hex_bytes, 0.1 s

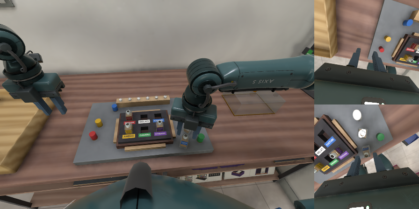R 95 372 242, 0 100 0, 96 0 -28, 38. L -318 317 288, -1 100 0, 100 1 9, 36. Base. Camera 478, 0 71 70, 100 0 0

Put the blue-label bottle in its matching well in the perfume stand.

8047FF834800800800A86800800800800800800ACF800800800
